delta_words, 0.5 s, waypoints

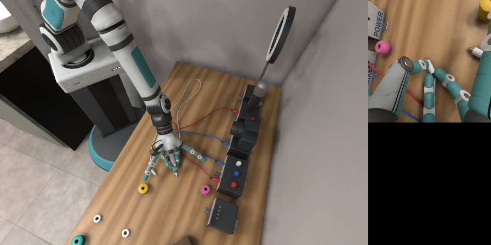R -44 698 230, 20 74 -65, -22 68 70, 15, tips 0 -15 147, 113 -37 129, 10 12 147, -10 12 147, -112 -37 129. Camera 719, -1 85 53, 100 1 0

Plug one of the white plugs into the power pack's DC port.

R right 1 up 10 near 1 tipaway 0 close 15t500507498i491503507m495495498r505495498l507502507
